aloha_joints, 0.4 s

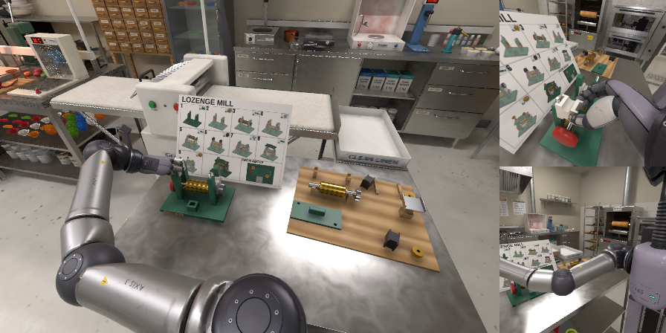R joints 78 1 -105 62 55 -86 132, 411 -560 150, -1 -66 -75, -100 1 1, 22, tips 13 23 104, 20 57 105, 5 57 105, -8 36 46. Torso joints 719. Base. Head -78 40. Camera 69 -85 602, 16 -75 -64, -98 -21 0
[1.368, 0.024, -1.835, 1.089, 0.967, -1.497, 2.311, 0.27, 0.013, 0.023, 0.104, 0.020, 0.057, 0.105, 0.005, 0.057, 0.105, -0.008, 0.036, 0.046, 0.719, 0.000, 0.000, 0.000, -1.360, 0.699]

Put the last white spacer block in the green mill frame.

[1.276, 0.023, -1.807, 1.073, 1.037, -1.458, 2.388, 0.09, 0.014, 0.041, 0.099, 0.019, 0.048, 0.103, 0.005, 0.048, 0.101, -0.008, 0.037, 0.046, 0.720, 0.000, 0.000, 0.000, -1.359, 0.699]
